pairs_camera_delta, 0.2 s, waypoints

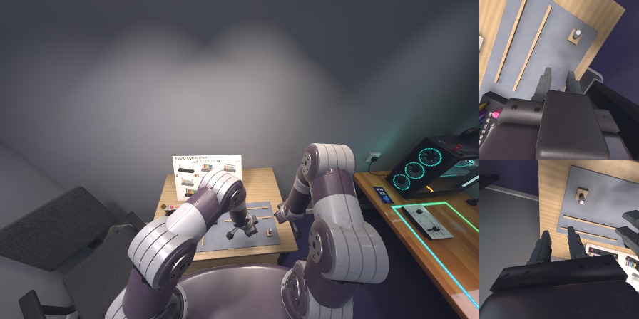R 206 274 773, 4 43 90, -88 44 -17, 34. L 65 342 796, 29 54 79, 41 68 -61, 31. Base. Camera 927, 0 -72 -70

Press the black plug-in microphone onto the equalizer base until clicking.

R: position x=+51 y=-7 z=-13 rotation rx=-0.1 ry=+3.5 rz=-0.7 | L: position x=+53 y=+5 z=+9 rotation rx=-1.1 ry=+3.8 rz=-1.8 | base forward=+0 left=+0 turn_left=+0.0
